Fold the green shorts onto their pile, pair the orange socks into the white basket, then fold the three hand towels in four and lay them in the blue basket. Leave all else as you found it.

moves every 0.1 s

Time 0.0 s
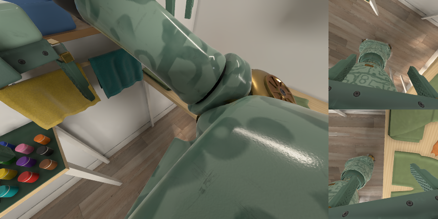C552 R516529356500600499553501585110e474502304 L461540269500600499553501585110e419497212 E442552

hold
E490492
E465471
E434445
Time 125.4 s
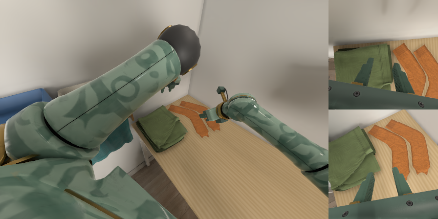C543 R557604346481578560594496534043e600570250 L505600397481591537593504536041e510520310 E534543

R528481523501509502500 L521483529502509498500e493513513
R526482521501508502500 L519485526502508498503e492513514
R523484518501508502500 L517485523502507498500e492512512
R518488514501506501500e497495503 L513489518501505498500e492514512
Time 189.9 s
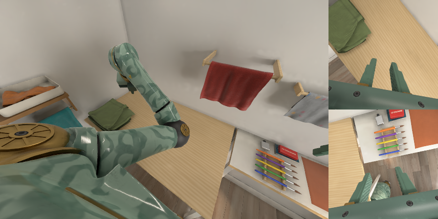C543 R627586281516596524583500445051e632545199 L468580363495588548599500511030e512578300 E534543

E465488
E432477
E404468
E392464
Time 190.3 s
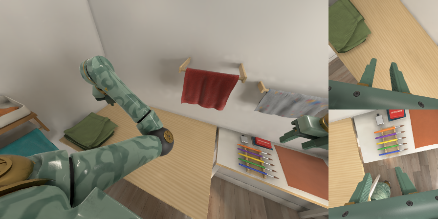C539 R611588308510596527594500465051e635547228 L438582351484588545594500533030e495580299 E521539

E401467
E430477
hold
hold
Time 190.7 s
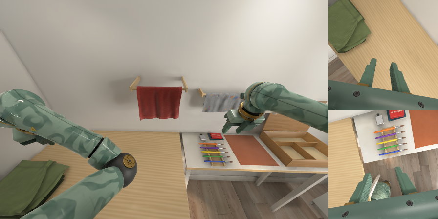C532 R576590339500596529600500500051e626550273 L399585320469588537577500564030e471583291 E501532

hold
hold
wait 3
L500499500
L499494503501500502500
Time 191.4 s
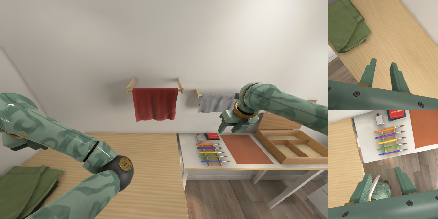C532 R574591340499596529600500502051e625550275 L397585319469588536576500565030e469583291 E500532

L497486508504501504500
L496478514506502506500
L496469519508502508500e491499505
L497460523510502511500e487500505
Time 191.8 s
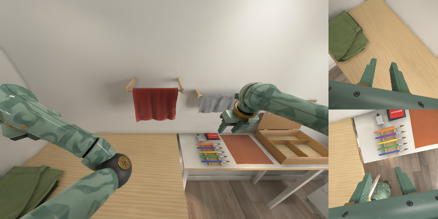C532 R574591340499596529600500502051e625550275 L396575324462581544577502564030e467582292 E500532

L500452526511503513500e486499506
L505443529513505515500e485497506
L511438531514506517500e483496506
L518434531514507519500e481496506
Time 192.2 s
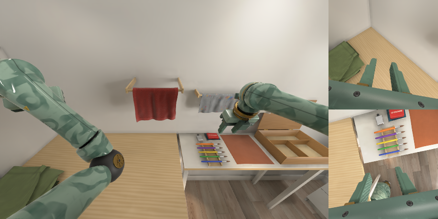C532 R574590340499596529600500502051e625550275 L398551337449562560580508559030e461580295 E500532

L527434531514508521500e479497506
L536436530513510522500e478497506
L546442529512511522500e476496506
L554450528511512523500e475496505
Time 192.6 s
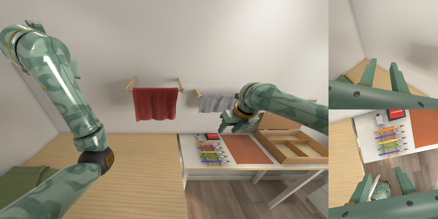C532 R574590340499596529600500502051e625550275 L414524350443532576582524551030e451578298 E500532

L560459526509513524500e473495504
L564464519509515525500e470491504
L567464508509517527500e466486505
L568469498509519530500e462480504
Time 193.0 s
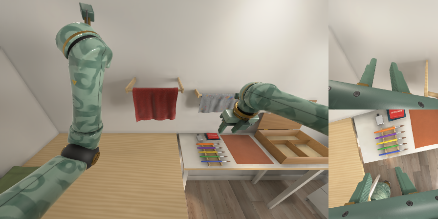C532 R574590340499596529600500502051e625550275 L441508358454502589577549539030e439573300 E500532

L567481493506519532500e460478502
L561499493502518532500e460477500
L552517495498516531500e461477497
L541531497494513528500e464478495
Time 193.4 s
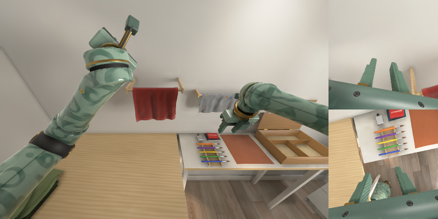C532 R574590340499596529600500502051e625550275 L468507355481483597555580525030e423564300 E500532

L530542499491511527500e465479492
L518549500489509524500e466481490
L506551500488507521500e469483489
L498551500487504518500e472485489
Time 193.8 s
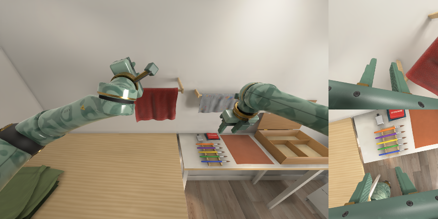C532 R574591340499596529600500502051e625550275 L476528355498494600524597506030e409556296 E500532

L493548499487503515500e477487489
L490543498488502512500e481489490
L488537498490501510500e484492491
L489527498492500507500e488494493
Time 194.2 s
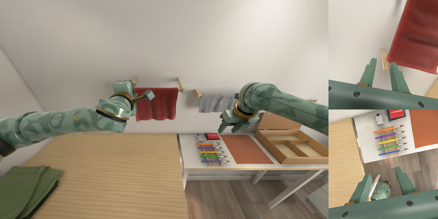C532 R574590340499596529600500502051e625550275 L472547355501511599505599489030e401551292 E500532

L492519498494500505500e492496495
L495510498496499503500e497497498
L498503499
hold
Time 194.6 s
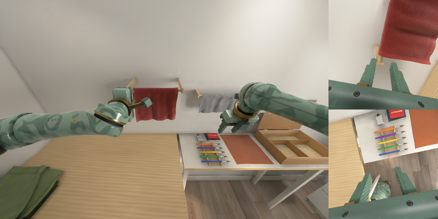C532 R574591340499596529600500502051e625550275 L470553354499517599500599483030e399550291 E500532

hold
hold
R497498500501499499500
R495497501502498497500 L500500500
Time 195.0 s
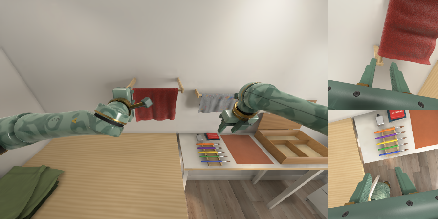C532 R573590340500595530600499503051e625550275 L470553354499517599500599483030e399550291 E500532

R494496503503496496500 L500500501
R492494504504495495500 L500500502500500500503
R489493505505494493500 L500500502500500500503
R488492506506493492500 L500500502
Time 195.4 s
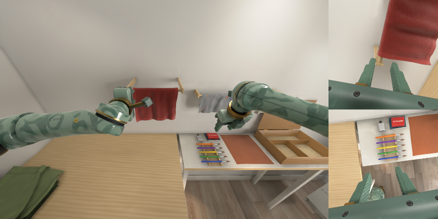C532 R570588343506593536599490510051e622549278 L470553355499517599500599483033e399550291 E500532

R486491506506492491500 L500500502
R485491507507492490497 L500500502
R484490508507492490500 L500500503
R484490507507491490500 L499500503
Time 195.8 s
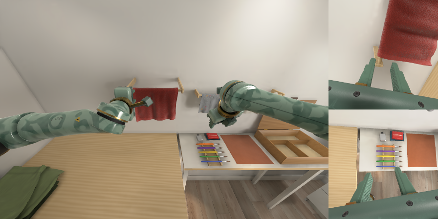C532 R563584346514588546594474520048e617547284 L470553357499517599500599483033e399550291 E500532

R484490507507491491500 L499500503
R484490507508492491500 L500500503500500500503
R485489507508492490500 L500500502
R484490507507491490500 L500500502
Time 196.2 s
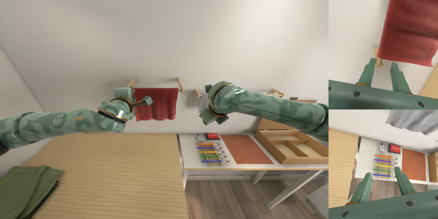C532 R557580349520579558586458529048e612546288 L470553358499517598500598483033e399550291 E500532

R484490507507491490500 L500500503
R484490507507492490500 L500500503500500500505
R484489507507492490500 L500500503
R483489507507491491500 L500500503
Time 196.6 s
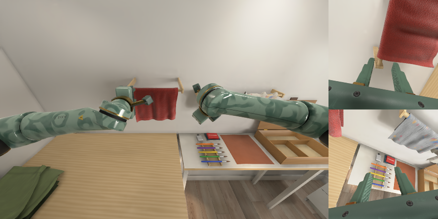C532 R550576353523570568575443534048e606545292 L470554360499517598500598483038e400550291 E500532

R483489507507491491500 L500500502
R484490507507491490500 L500500502
R484490507507492490500 L500500503
R483489506508492490500 L500501503500500500503
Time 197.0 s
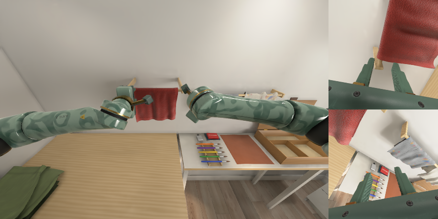C532 R542571356523559578560429536048e600545296 L470554361499517598500598483038e400550291 E500532

R483489506508491491500 L500500503
R483489506507491491500 L500500502
R483490507507491490500 L500500502
R482489507507491490500 L500500503
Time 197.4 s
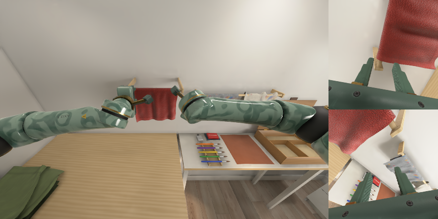C532 R535567359519547586544417535048e595544298 L470554363499517598500598483041e400551292 E500532

R482489506507491490500 L500500503
R483489506507492490497 L500500503
R483490506507492491500 L500500502500501500503
R482489506508491491500 L500500502
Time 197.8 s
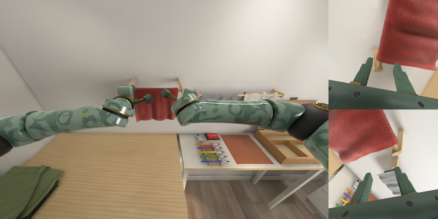C532 R527562363514535593527409531048e591544299 L470555364500517598500598483044e400551292 E500532

R482489505508491490497 L500500503501500500500
R482489505507491490500 L500500503
R484490505506492491500 L500500503
R485491505506492492500 L500500502
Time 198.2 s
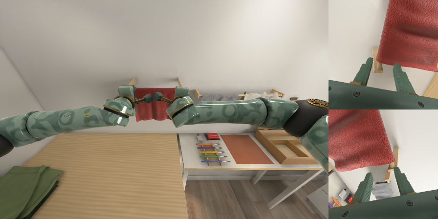C532 R520558365506524597510403523045e588542300 L470555366499517599500599483044e401551292 E500532

R486492504506493493500 L500500501
R489493503505495494500 L500500501
R492495502503496496500 L500499501
R494497501502497497500
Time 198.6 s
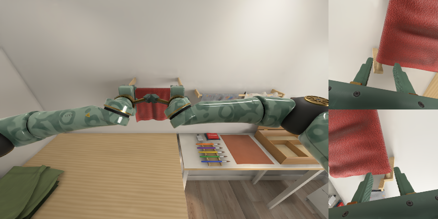C532 R515556367500518598501402518045e586540301 L470555366500517599500599483044e401551292 E500532

R497498500 L501499500
hold
hold
hold
R501500501 L500500501
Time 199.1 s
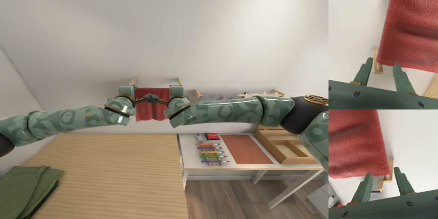C532 R515555367500517599500401517045e586540301 L470555366500517599500599483044e401551292 E500532

R501500504 L500500504
R501500507 L500500507
R501500509500500500497 L501500509
R501500511 L501500511
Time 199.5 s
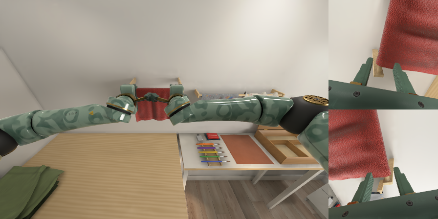C532 R515556371500517599500401517042e585540301 L470555370500517599500599483044e402551293 E500532

R501500513 L500500513
R501500514 L500501513e505496503
R501501514 L500501513
R500501513e498496500 L500501514
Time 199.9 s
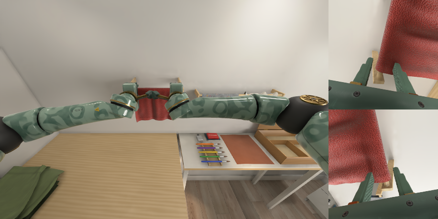C532 R516556377500517599500401517042e584540301 L470556376499517599500599483044e404550294 E500532

R500502513 L500501513
R500501512 L500502511
R500502509 L500502509
R500501507 L500501507
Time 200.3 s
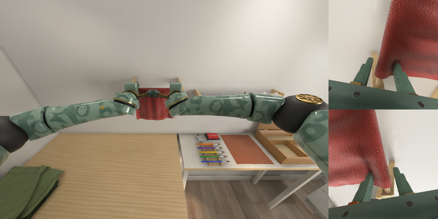C532 R516557382500517599500401517042e582539302 L470557381500517599500599483044e406550295 E500532

R500500505 L500500505
hold
L500500500
hold
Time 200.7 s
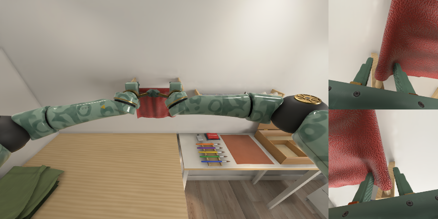C532 R516557383500517599500401517042e582539302 L470557382500517599500599483044e406550295 E500532

hold
hold
hold
hold
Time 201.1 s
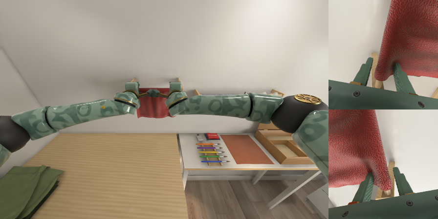C532 R516557383500517599500401517042e582539302 L470557382500517599500599483044e406550295 E500532

hold
R500500499500500500497 L500499499500500500497
hold
R500499500500500500497
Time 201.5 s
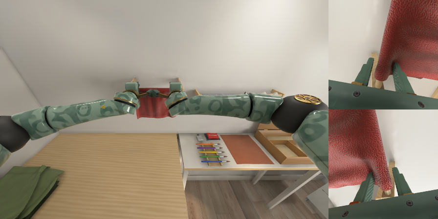C532 R516557383500517599500401517036e582540302 L470557382500517599500599483041e406550295 E500532

R500499500 L500500500500500500497
R500499499500500500497
L500500499500500500497
R500499499500500500497 L500499499
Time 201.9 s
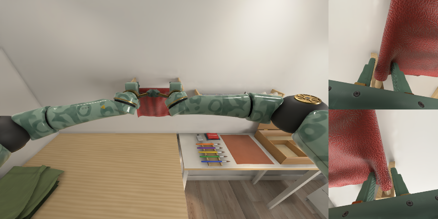C532 R516557383500517598500402517030e582539302 L470557382500517599500599483035e406550295 E500532

L500499499500500500497
R500500500500500500497
L500499500500500500497
R500500499500500500497
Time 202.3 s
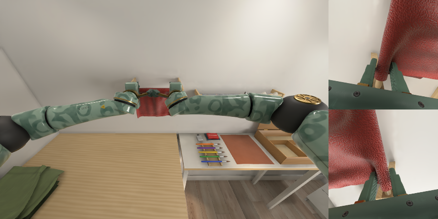C532 R516557383500517598500402517024e582540302 L470557383500517599500599483029e406550295 E500532

R500499499 L500499499500500500497
R500499499500500500497
L500500499500500500497
R500500499500500500497
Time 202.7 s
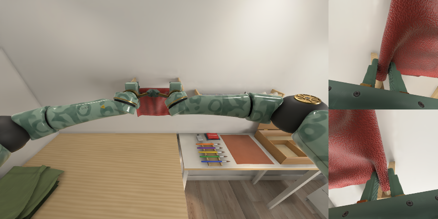C532 R516557383500517598500402517020e582539302 L470557382500517599500599483023e406550295 E500532

L500499499500500500497
R500500499500500500497
L500500500500500500497
hold
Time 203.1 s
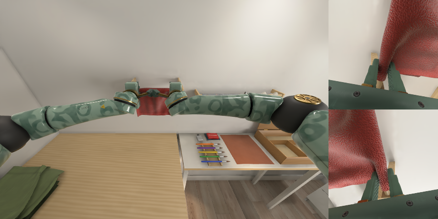C532 R516557383500517599500401517020e582540302 L470557382500517599500599483020e406550295 E500532

hold
hold
L500500499500500500497
hold
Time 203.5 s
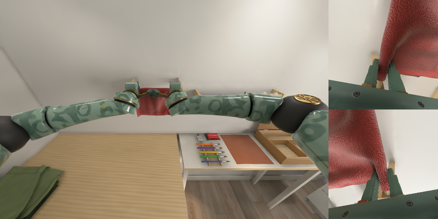C532 R516557383500517599500401517020e582540302 L470557382500517599500599483020e406550295 E500532

hold
hold
hold
hold
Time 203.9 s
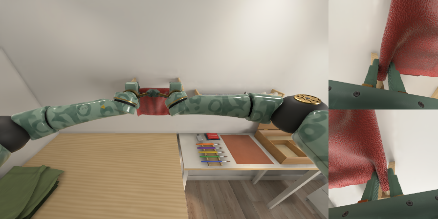C532 R516557383500517599500401517020e582540302 L470557382500517599500599483020e406550295 E500532

hold
R500499498 L500499498
R500499496 L500499497
R500499495 L500499495
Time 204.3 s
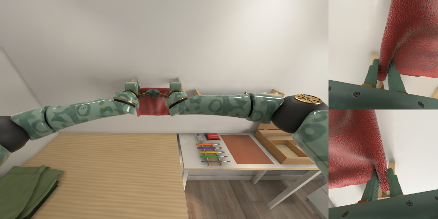C532 R516557382500517598500402517020e582539301 L470557382500517599500599483020e406550295 E500532

R500499494 L500499494
R500499493 L501499493
R500499493 L501499493
R500499493 L500499493
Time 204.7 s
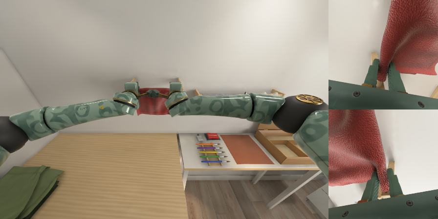C532 R516557381500517599500401517020e583540301 L470557380500517599500599483020e405550295 E500532

R500499493 L500499493
R500499494500500500497 L500499493
R500499495500500500497 L501499494500500500497
R500499496500500500497 L501499495
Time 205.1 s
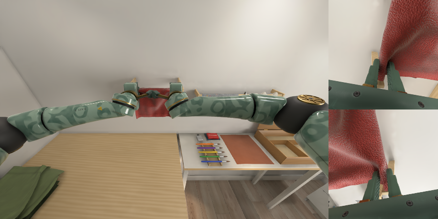C532 R516557379500517599500401517015e583540302 L470556379500517599500599483017e405550295 E500532

R500499496500500500497 L500499496500500500497
R500499496500500500497 L500499497
R500499497 L500499496500500500497
R500499496500500500497 L500498496
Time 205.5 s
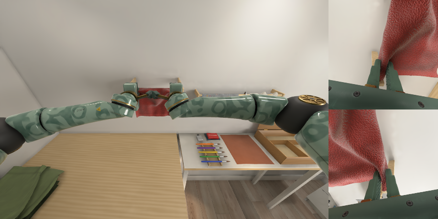C532 R515557378500517599500401517011e584540301 L470556377500517599500599483013e404550294 E500532

R500498496 L500499496500500500497
R501498496 L500499496
R501499496 L500499496500500500497
R500499497500500500497
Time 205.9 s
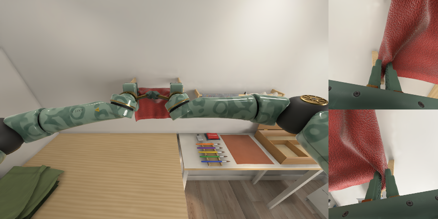C532 R516556376499517598500402517009e584540301 L470556376500517599500599483010e404551294 E500532

hold
hold
hold
hold
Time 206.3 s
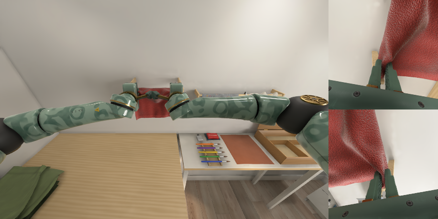C532 R516556376499517598500402517009e584540301 L470556376500517599500599483010e404551294 E500532

hold
hold
hold
hold
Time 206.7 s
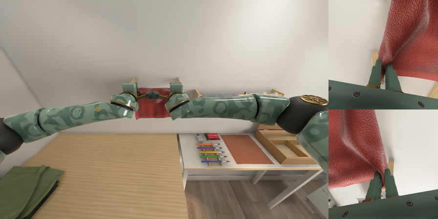C532 R516556376499517598500402517009e584540301 L470556376500517599500599483010e404551294 E500532

hold
hold
hold
hold
